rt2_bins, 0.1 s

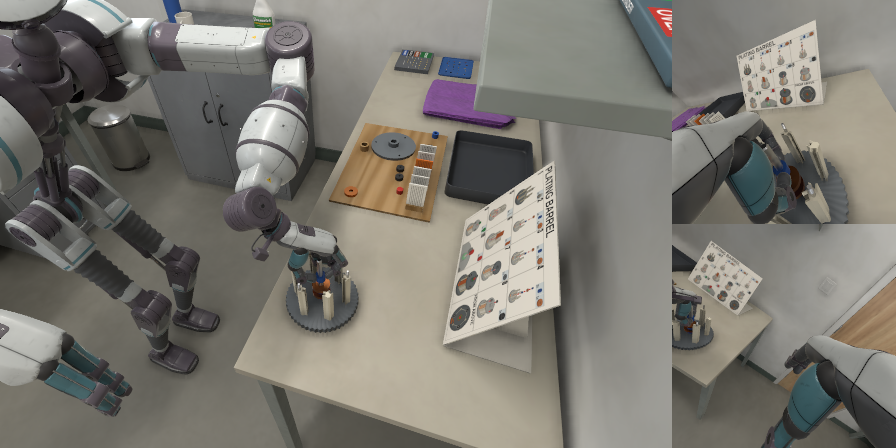R 515 -496 339, 0 0 -100, 100 0 0, 119, tips 21 -14 152, 30 130 154, 6 130 155. L 730 -96 95, 12 -12 -99, -85 -53 -4, 8, tips 25 -37 133, 27 -75 135, 9 -56 78. Base. Camera 915 -585 844, -20 65 -73, 96 27 -2

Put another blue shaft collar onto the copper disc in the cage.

0 128 128 128 128 128 128 0 128 128 128 128 128 128 128 128 128 128 128 126 128 128 128 255 128 128 128 128 128 128 128 128 128 128 128 128
